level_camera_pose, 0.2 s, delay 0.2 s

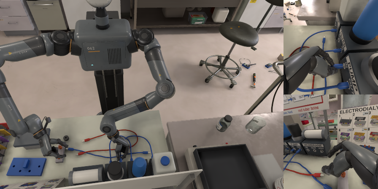R -363 984 377, 68 73 4, 6 0 -100, 19, tips 26 20 124, 26 72 125, 6 40 65, -13 38 59. L -61 1036 371, -16 77 -62, -85 -43 -31, 0, tips 25 -34 125, 24 -57 123, 6 -40 65, -13 -38 59. Base. Camera 1937, 5 78 62, 100 -6 0
R409746344568573504506500400019t500500500i500500500m500500500r500500500 L485759343484577438415457469000t500500500i500500500m500500500r500500500 B500500500

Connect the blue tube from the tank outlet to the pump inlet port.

R409746344568574504506500400019 L485758339484577438415457468000t503485495i499515494r500500501
